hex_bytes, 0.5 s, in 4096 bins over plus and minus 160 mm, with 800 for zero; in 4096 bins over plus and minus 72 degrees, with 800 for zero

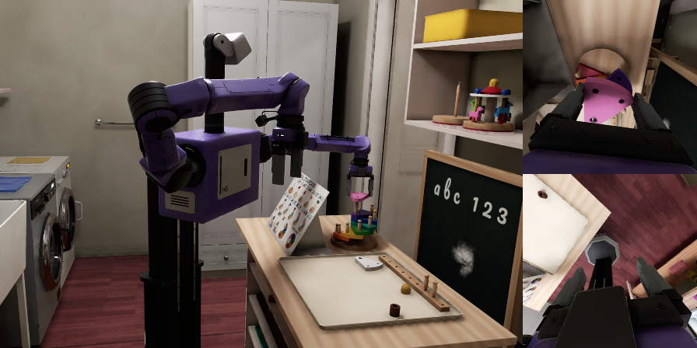R 73 247 1160, 0 100 0, -47 0 -88, 94. L 446 497 2012, 0 98 -17, 100 -1 -2, 83. Base. Camera 1505, 1 21 98, 100 -3 0

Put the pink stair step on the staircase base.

8008008008008008000008007FE7E38008008003AC800800800
